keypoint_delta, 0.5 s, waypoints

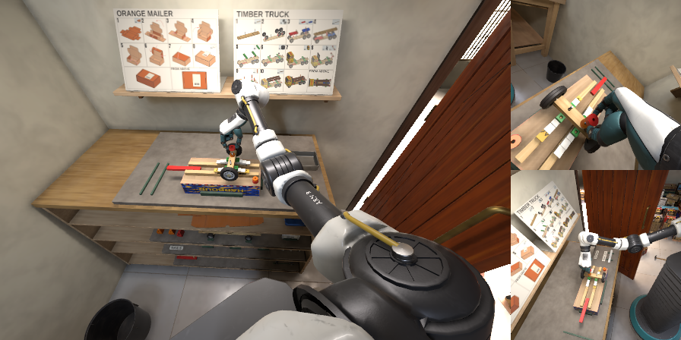R -96 477 592, 0 100 0, -99 0 -17, 11, tips 14 28 124, 15 64 125, 7 45 64, -10 43 57, -22 42 52. Base. Head -33 46. Camera 689, 0 72 69, 100 0 0

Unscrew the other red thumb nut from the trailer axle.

R577490520489500491511500508t501506499i501494499m500500500r500499499l500500500 B500500500 E503499
